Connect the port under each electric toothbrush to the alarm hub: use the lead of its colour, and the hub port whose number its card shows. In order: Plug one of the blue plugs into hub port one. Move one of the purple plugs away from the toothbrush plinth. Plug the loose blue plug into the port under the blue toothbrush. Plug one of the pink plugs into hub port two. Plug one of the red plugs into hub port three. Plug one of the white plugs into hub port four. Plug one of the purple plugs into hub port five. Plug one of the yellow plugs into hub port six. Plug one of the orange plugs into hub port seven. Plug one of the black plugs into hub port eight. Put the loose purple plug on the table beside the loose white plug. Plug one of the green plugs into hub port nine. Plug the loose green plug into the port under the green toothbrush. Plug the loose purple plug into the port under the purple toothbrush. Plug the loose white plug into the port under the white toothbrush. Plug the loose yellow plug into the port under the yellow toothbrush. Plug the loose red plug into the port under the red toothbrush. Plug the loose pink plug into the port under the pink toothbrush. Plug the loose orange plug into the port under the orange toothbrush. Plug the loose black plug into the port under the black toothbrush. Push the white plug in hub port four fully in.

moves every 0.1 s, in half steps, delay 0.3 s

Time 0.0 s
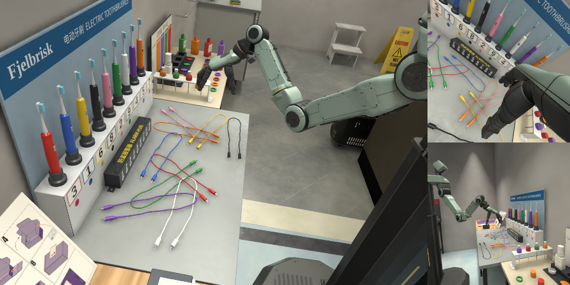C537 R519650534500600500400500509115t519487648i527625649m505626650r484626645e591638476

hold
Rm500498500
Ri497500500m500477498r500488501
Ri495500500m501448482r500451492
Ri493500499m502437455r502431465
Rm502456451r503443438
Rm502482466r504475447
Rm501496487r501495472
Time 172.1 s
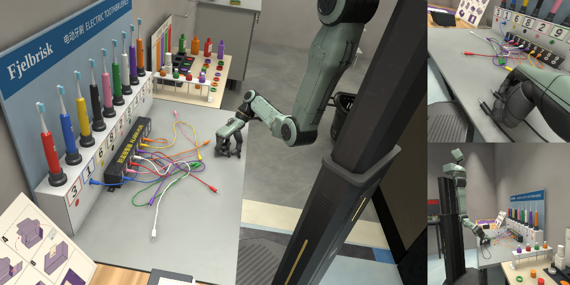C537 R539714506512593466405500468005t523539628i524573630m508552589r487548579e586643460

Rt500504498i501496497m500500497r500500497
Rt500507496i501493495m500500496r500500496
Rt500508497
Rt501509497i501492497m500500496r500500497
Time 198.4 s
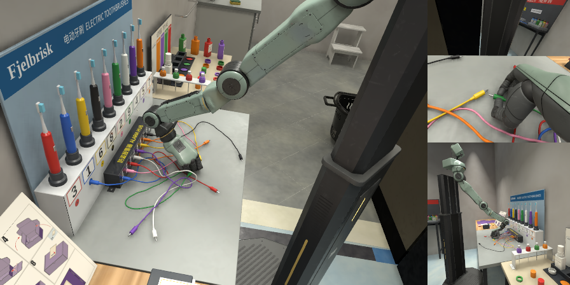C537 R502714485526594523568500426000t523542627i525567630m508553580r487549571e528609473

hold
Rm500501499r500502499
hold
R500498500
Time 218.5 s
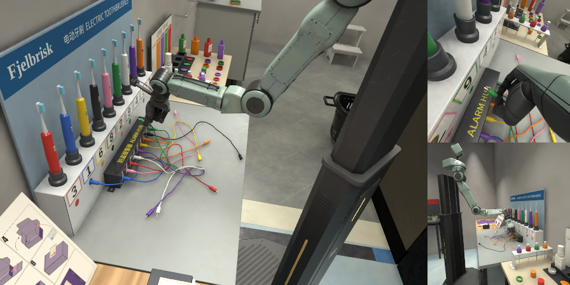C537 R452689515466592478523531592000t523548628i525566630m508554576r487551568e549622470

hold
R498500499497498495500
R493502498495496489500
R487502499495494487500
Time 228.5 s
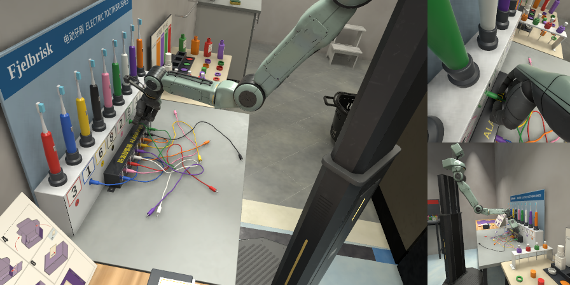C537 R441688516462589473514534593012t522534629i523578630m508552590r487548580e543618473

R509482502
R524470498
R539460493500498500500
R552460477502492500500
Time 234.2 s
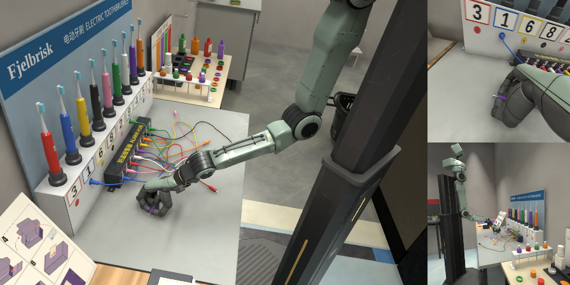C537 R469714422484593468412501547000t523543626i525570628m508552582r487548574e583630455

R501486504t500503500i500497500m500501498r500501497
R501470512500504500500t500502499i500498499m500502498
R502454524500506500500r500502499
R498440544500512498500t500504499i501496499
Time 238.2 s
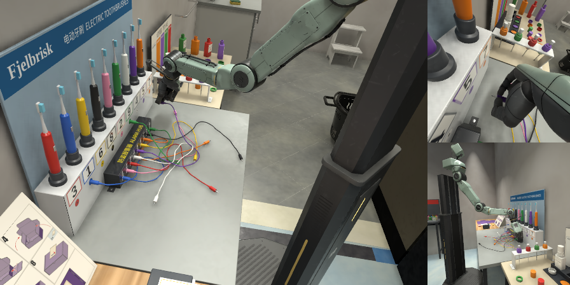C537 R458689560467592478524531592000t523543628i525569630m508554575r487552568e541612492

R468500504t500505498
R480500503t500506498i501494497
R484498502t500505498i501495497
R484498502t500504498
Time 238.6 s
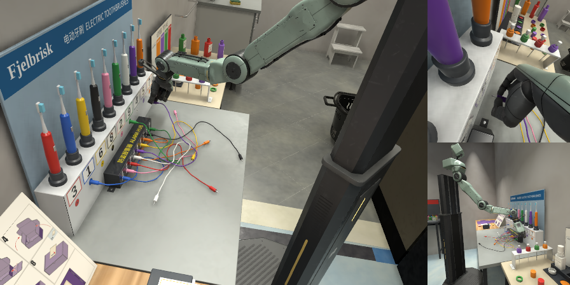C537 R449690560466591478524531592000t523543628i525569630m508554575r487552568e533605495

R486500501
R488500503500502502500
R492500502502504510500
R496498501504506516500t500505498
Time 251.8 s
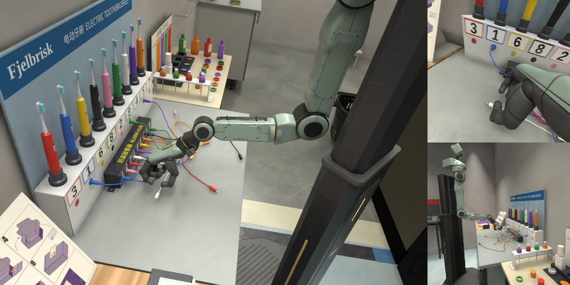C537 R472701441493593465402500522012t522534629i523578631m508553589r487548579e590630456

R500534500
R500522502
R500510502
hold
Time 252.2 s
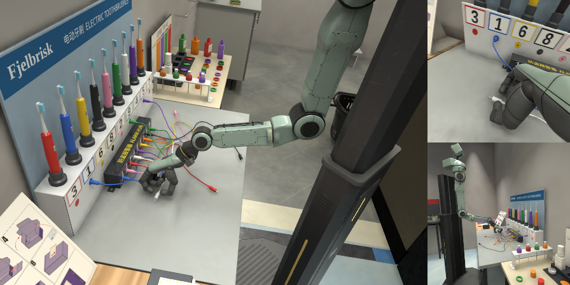C537 R472711440493593464402500521012t522534629i523578631m508553589r487548579e587630457

Rt500501500i500498500
Rt500504500i501495500
hold
Ri500495500
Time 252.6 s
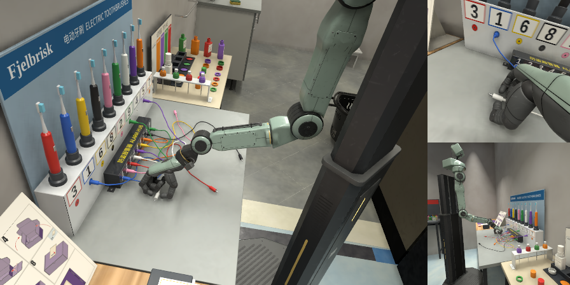C537 R472714440492593464402500522012t523535628i523578630m508553589r487548579e586630457

Ri500495500
Rt499502500
Ri500496500
Rt499503501i500496501
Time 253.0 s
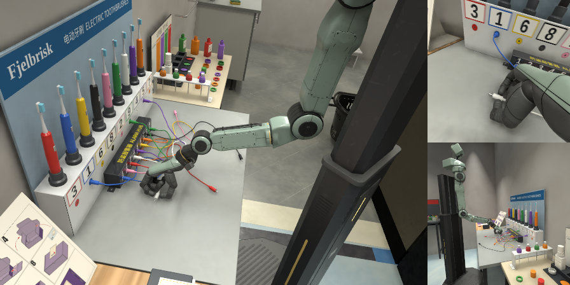C537 R472714440492593464402500522006t523538628i524573630m508553589r487548579e586630457

Rt499500501i500498501
Rt500502499i501498498m500500499r500500499
R502504500t500506497i501494496m500500496r500500497
Rt501509496i502492495r500500496
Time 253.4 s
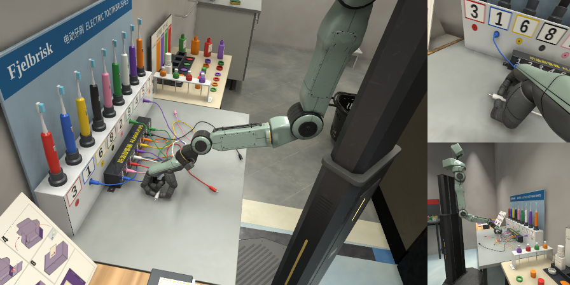C537 R471713440492593464402500522001t523540629i524568631m508553589r487548579e586630457

Rm500500496r500500496
Rt501510497i502491496m500500496r500500497
Ri501491496m500500496r500500497
Rm500500496r500501497
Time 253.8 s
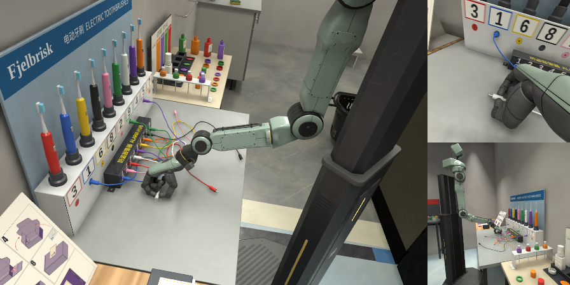C537 R472714440492593464402500522000t523541627i525567630m508553586r487548577e586630457

Rt501509496m500500496r500501497
Rm500500496r500501497
R500496500
R501486504m500501497r500501498
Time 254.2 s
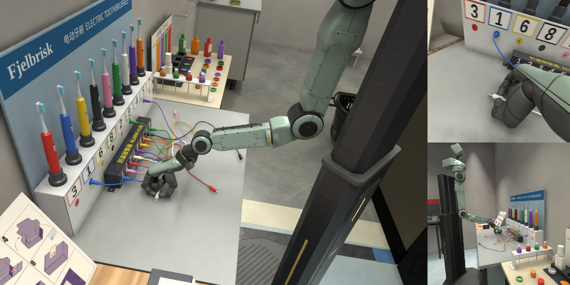C537 R472714440492593464402500522000t523542628i525567630m508553581r487549572e586630457

R498468511500504500500t501508497i501492496r500501498
R499452521500508498500t501505498i501495497r500501498
R497434538499516496500t501503499i501496498r500502499
R492420553501526494500t501504498
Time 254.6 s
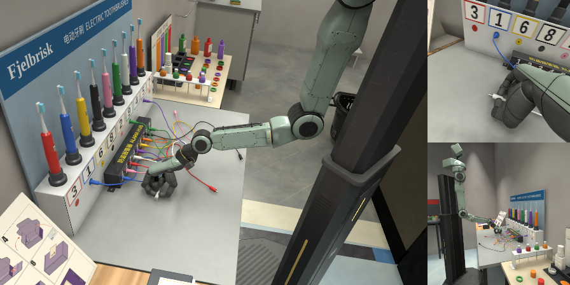C537 R472712441492593464402500522000t523542628i525567630m508553577r487550569e587630457

R487412567501532494500t501506497i501495497
R486412577500536492500t501507497i501494497
R485428590498542490500t501508497i501493496
R485448598498548490500t501509496i502492495
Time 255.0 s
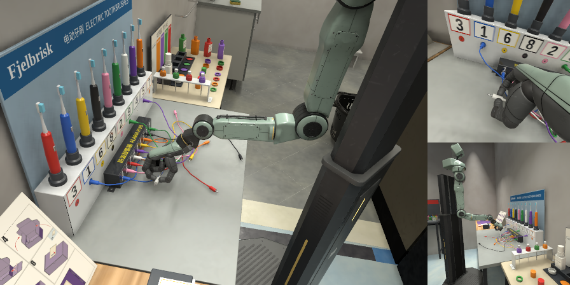C537 R470696451490593466407503537000t523541628i525567631m508554576r487552567e591630456

R481470609497552488500i502491495
R479488616495556489500t501509496
R478496621495558489500t501510496i501490495
R478500623495558489500
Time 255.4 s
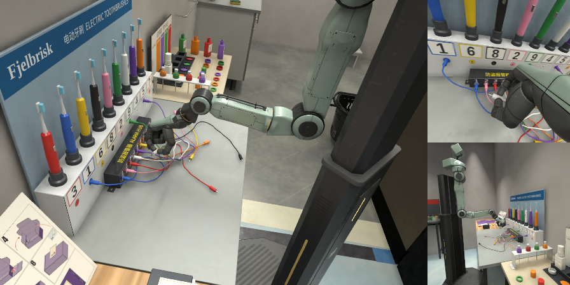C537 R467682468485593467422509561000t523542628i525567630m508554576r487552567e587630457

R478500623494558491500
R480502620494558491500
R482506611494554493500
R483512601493548496500
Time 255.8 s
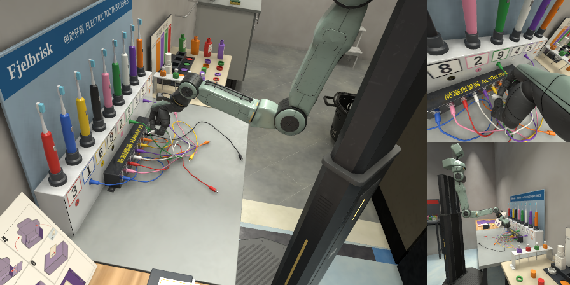C537 R463681494479593470455518588000t523542628i525567630m508554576r487552567e574629461

R486520588493542496500
R490524577495536497500
R491526564497530497500
R490524554498526499500
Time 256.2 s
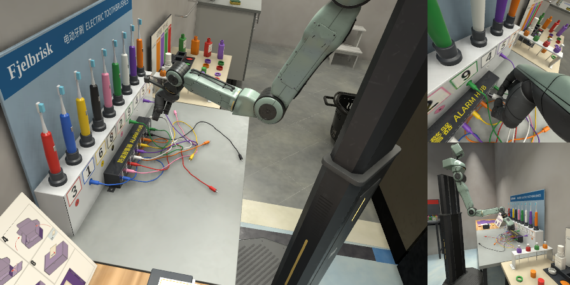C537 R458682519472592473494526596000t523542628i525567630m508554576r487552567e559625470

R493516539498520500500
R497510523498512500500
R499504513500506500500t501509496i501492496
Rt501505498i501495498
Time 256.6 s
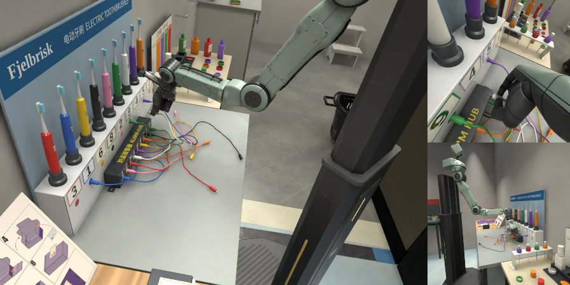C537 R456688534468592477518530594000t523542628i525567630m508554576r487552567e548620477

Rt501504498i501496498
hold
hold
hold
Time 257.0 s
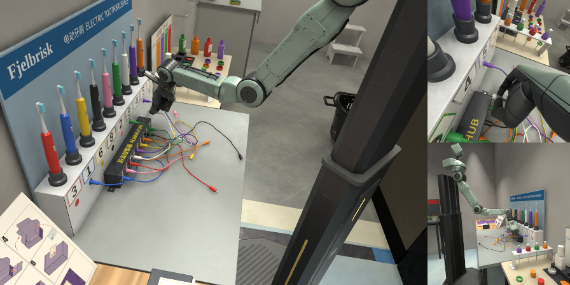C537 R455689538466591478524531592000t523542628i525567631m508554576r487552567e546618479

R487502499
R473504500
R466502502
R467504502
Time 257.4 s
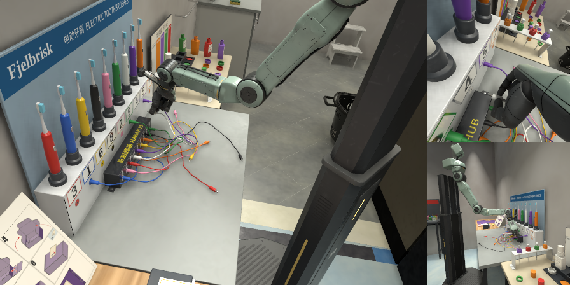C537 R455689537466592478524531592000t523541628i525567631m508554576r487552567e546619479

R474502502
R482498502
R486498501
R486498501
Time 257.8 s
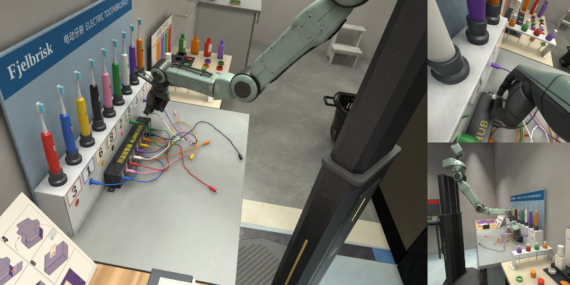C537 R449690538466592478524531592000t523541628i525567631m508554576r487552567e540615481

R486500501
R488500503502500501500
R492500502502502510500
R494500499504504516500t501505498i501495497
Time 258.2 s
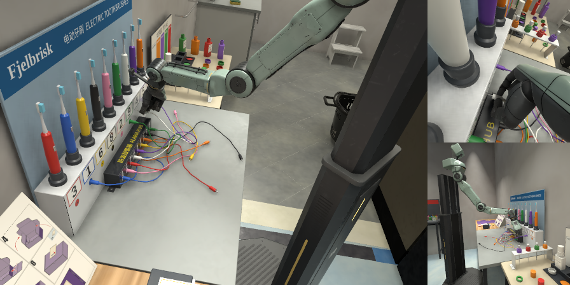C537 R445690538466592478524531592000t523541628i525567631m508554576r487552567e536612483

R496500499503504512500t502506498i501494497
Rt502507497i501493496
R496500501t502508497i501492496
Rt502509496i502491495
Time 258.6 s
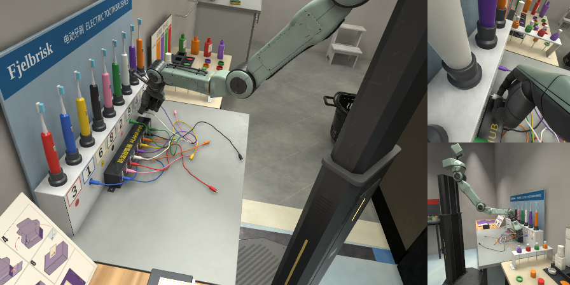C537 R443690538461590480523531592000t522542628i525567631m508554576r487552567e537613482

Rt502510496i502490495
Rt502513494i502488493m500500501r500499500
R492500502t504521489i504481488r500499501
R486500503t505526484i506476483
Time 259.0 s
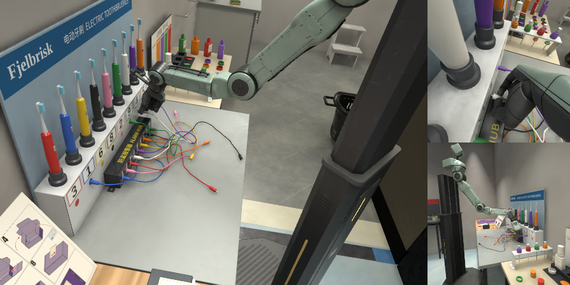C537 R443690538459589481523531592000t523542628i525567630m508554576r487552567e538614481

R483500504500504500500
R481498505500506500500t505527484i506475483r500500499
R479498505m500500499
R475498506
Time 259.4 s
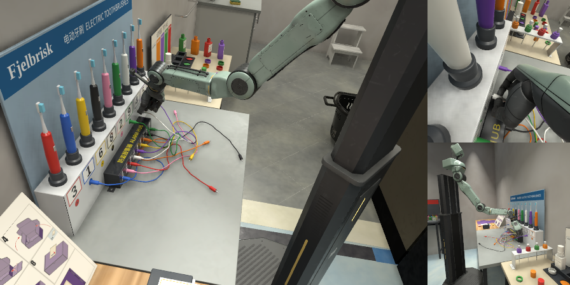C537 R442691538459589481524531592000t522542628i525566630m508554576r487551568e536613482

Rt505526484i506475482
hold
hold
R490500502t505521489i505480487
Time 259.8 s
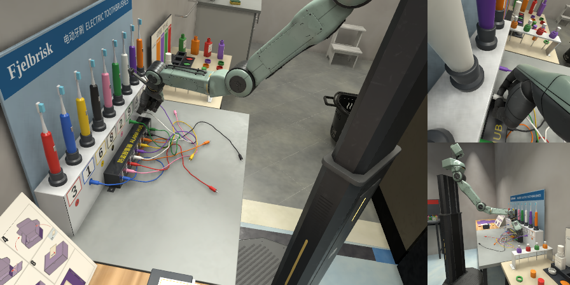C537 R441690539458589482526531592000t520543628i525566631m508554576r487551567e535612483

R492500502t501507497i501492497
R494500501500496500500t500499500i500499500
R494502501500492500500i500501500
R498502499500490500500t501499500
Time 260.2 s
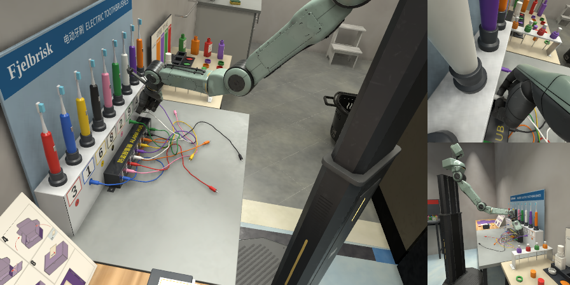C537 R440690539458589482526531592000t520543628i525566631m508554576r487551567e534611483

R502502500500488500500t501499500i500501500
R502502500t501497500i500502500
Rt501493500i499509499m500499504r500499503
Rt502491501i499512499m500499507r500497507
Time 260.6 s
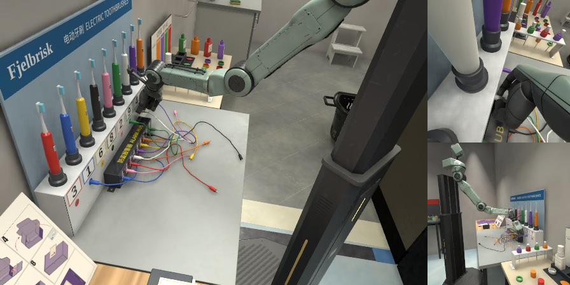C537 R440690539459589480521531593001t519541628i524568631m508554576r487551567e535612483

Rt502495500i499508499m500501508r500498509
Rt501500500i499502500m500500507r500499507
R502492501i500499500m500500506r500500505
R509484502t500502500m500499505
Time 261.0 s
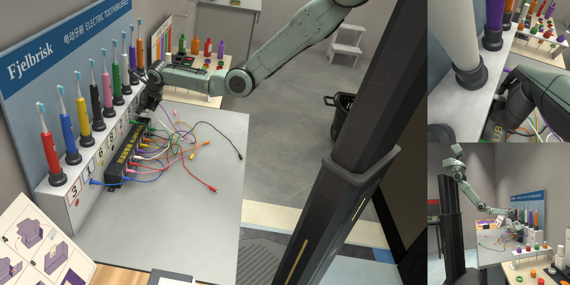C537 R440690539460589479518531593012t521534629i524576630m508553579r487550571e536612483

R522472499r500500502
R536462495500498500500
R553460489500488500500
R564464483502480500500
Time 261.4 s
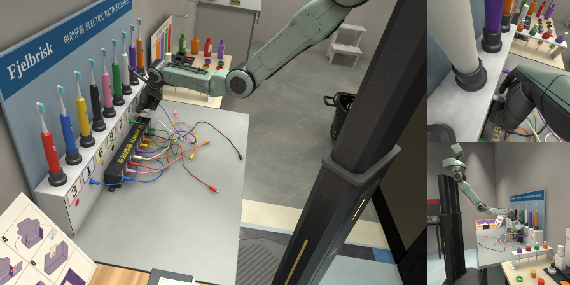C537 R441688539460589479518531593012t522534629i523578630m508552589r487549579e539614482

R572474474506466499500
R575484463510450498500
R572494458512442499500
R565498455510438500500
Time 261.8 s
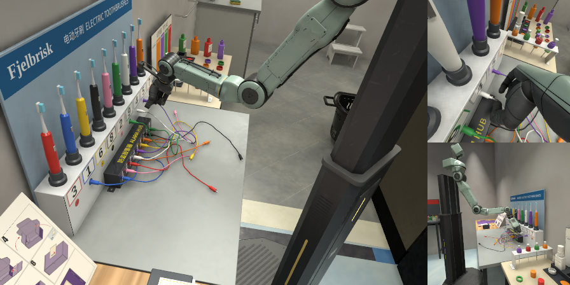C537 R452680537462589477511530595012t522535629i523578630m508552589r487549580e549620478

R560500457511438502500
R558502459511440503500
R558502459509442504500
R556502460509442504500
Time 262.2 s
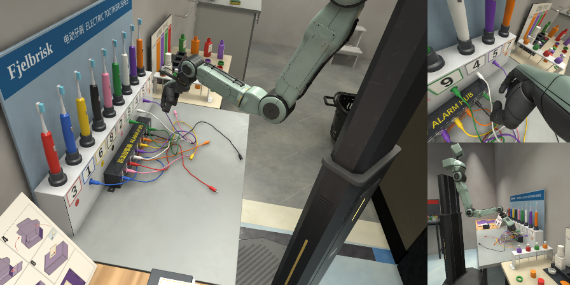C537 R468678528474592471471522593012t522535629i523578630m508552589r487549580e567627470

R556508460508442506500
R556514460506444507500
R553530463506448507500
R546548468506454507500
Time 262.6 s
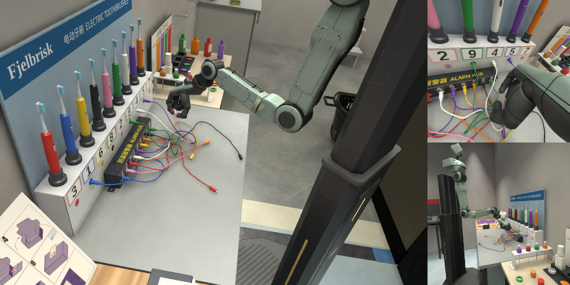C537 R481678518485594470432513572012t522535629i523578630m508552589r487549580e580630463

R537564475503462505500
R530572478501470504500
R526572481501474504500
R523564484501478504500
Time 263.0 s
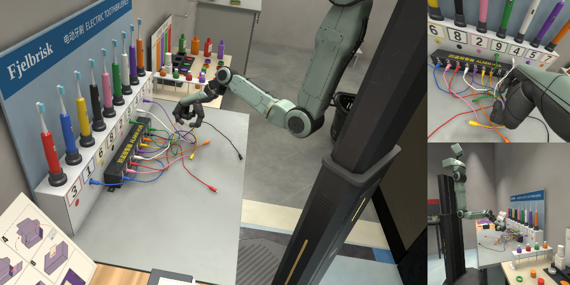C537 R493685510492595470409505541012t522535629i523578630m508552589r487549580e587630457

R518544489503484503500
R513528493502490501500
R505514497
hold
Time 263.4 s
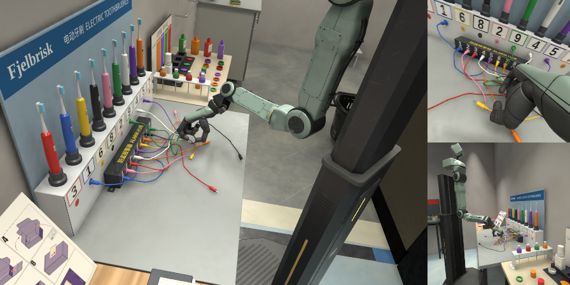C537 R499700506495595470402501521012t522535629i523578630m508552589r487549580e587630457

R500500500
hold
hold
R498506492498500500500
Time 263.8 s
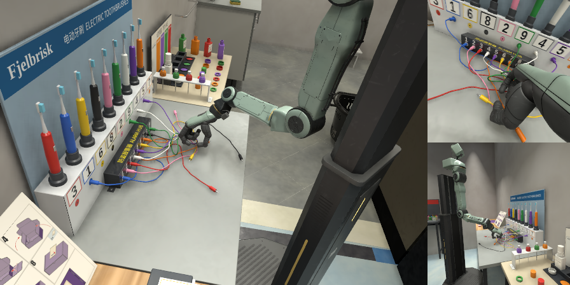C537 R501704505495595470401500516012t522535629i523578630m508552589r487549580e587630457

R498514482
R497524472496500501500
R496528466494502501500
R495530472
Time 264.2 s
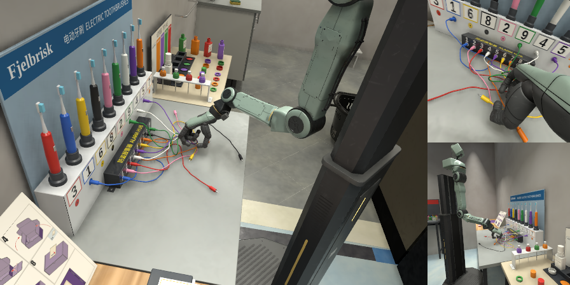C537 R501705504495595470401500516012t522535629i523578630m508552589r487549580e587630457

R498530482498500500500
R498522492498500500500
R498514499
R500508500
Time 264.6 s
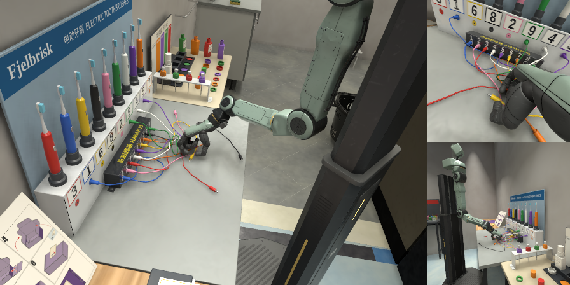C537 R500711497495594467401500517012t522535629i523578630m508552589r487549580e588630456

Ri499501502
hold
Rt500501500
Rt500504500i500497501
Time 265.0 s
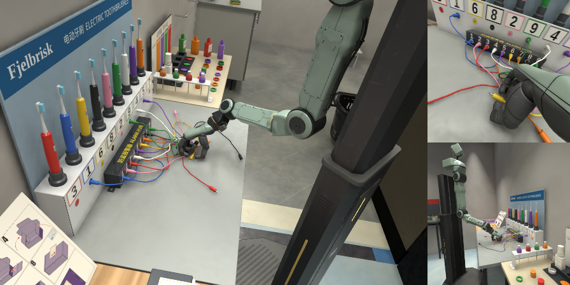C537 R499713497494594467401500517011t522535629i524577629m508552589r487549580e587630456

Rt500505500
Ri500499501
Ri499502501
hold
Rt500501500i500502501
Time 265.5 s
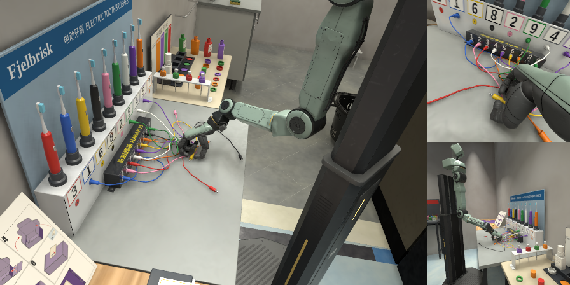C537 R499713497494594467401499517007t522538629i524575630m508552589r487549580e587630456

Rt500503500
hold
Rt500499500
Rt500501499i500498500m500500499r500500499
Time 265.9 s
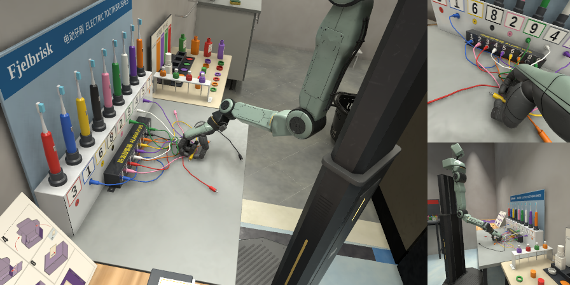C537 R499713497494594467401500517005t522540629i524576629m508552589r487549580e587630456

Rt500504497i500495499m500500496r500500496
Rt501509495i501491497
Rm500500496r500500496
Rt501506498i501493498m500500496r500500497
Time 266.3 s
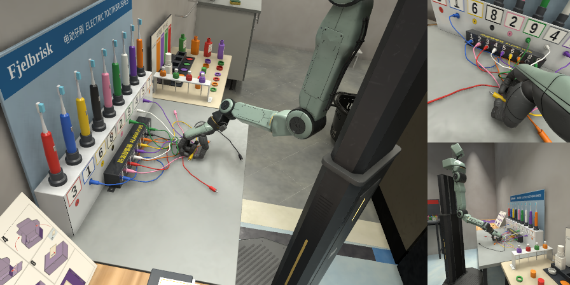C537 R499713497494594467401500517004t522541629i524576629m508552589r487549580e587630456

Rm500500496r500500497
Rt501506498i501493498m500500496r500501497
Rm500500496r500501497
Rt500507498i501493498m500500496r500501497
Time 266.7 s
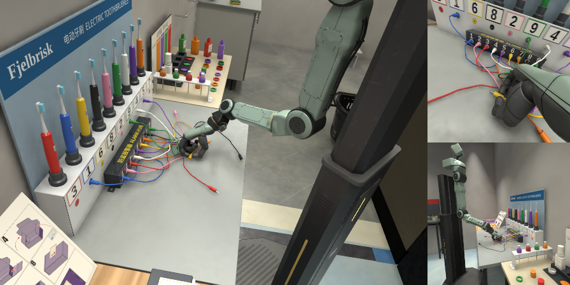C537 R499713497494594467401500517000t523546626i524572628m508553583r487549574e587630457

Ri501492497r500501497
Rm500501498r500501497
Rt501507497r500501498
Rm500501499r500501499
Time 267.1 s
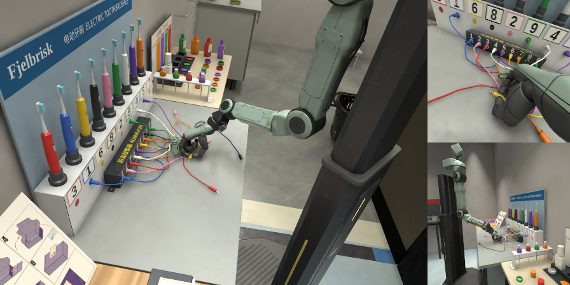C537 R499713497494594467401500517000t523546627i524572629m508553578r487550571e587630457

hold
hold
hold
R502498500501500496500
